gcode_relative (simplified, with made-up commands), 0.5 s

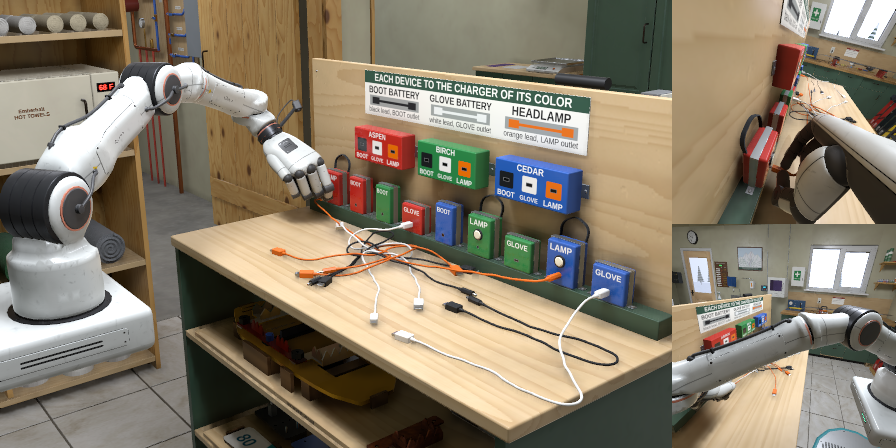R 778 242 49, 38 -6 -92, -8 -100 3, 0, tips 25 54 155, 26 78 157, 9 64 89, -14 62 79, -31 60 72. Base. Camera -276 -1300 570, 55 78 -30, 81 -58 -2

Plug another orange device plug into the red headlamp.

G91 G1 X6.5 Y0.2 Z-0.7 A0.0 B-0.2 C0.5 S0.0
